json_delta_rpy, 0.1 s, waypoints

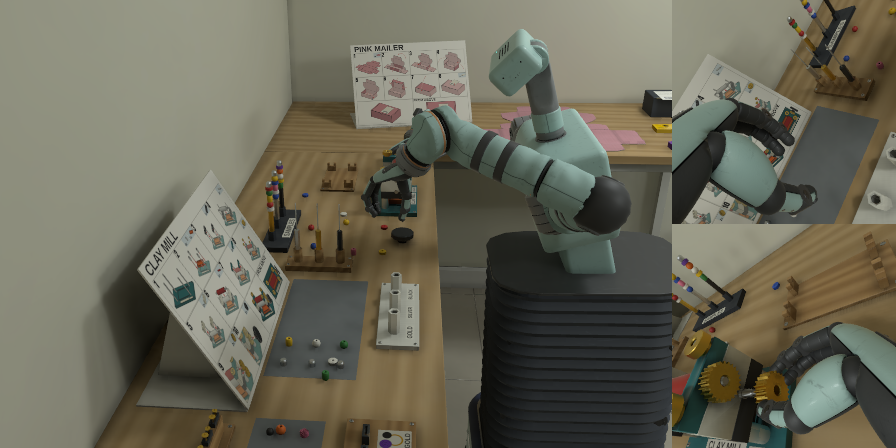R 446 -330 63, -8 97 -21, 91 -2 -41, 24, tips 12 22 104, 20 58 105, 5 59 105. L 452 359 228, 0 0 -100, -91 43 0, 40, tips 12 -13 104, 20 -66 105, 5 -66 105. Base. Camera 419 1576 783, 10 -90 -43, -99 -10 -2

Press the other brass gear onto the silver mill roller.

{"right": {"position": {"x": 0.5, "y": 5.5, "z": -0.5}, "rotation": {"roll": 0.1, "pitch": 0.0, "yaw": 0.0}, "grip": 0.12, "thumb": {"thumb_x": 2.2, "thumb_y": 20.6, "thumb_z": -6.4}, "index": {"index_x": -1.2, "index_y": -8.1, "index_z": -2.1}, "middle": {"middle_x": 0.0, "middle_y": -9.5, "middle_z": -3.3}}, "left": {"position": {"x": -0.1, "y": -0.3, "z": 0.1}, "rotation": {"roll": 0.1, "pitch": -0.1, "yaw": -0.1}, "grip": 0.49, "thumb": {"thumb_x": 0.1, "thumb_y": 0.1, "thumb_z": -0.2}, "index": {"index_x": -0.1, "index_y": -0.4, "index_z": -0.1}, "middle": {"middle_x": 0.9, "middle_y": 0.3, "middle_z": -0.1}}, "base": {"forward": -0.9, "left": -0.7, "turn_left": 0.0}}
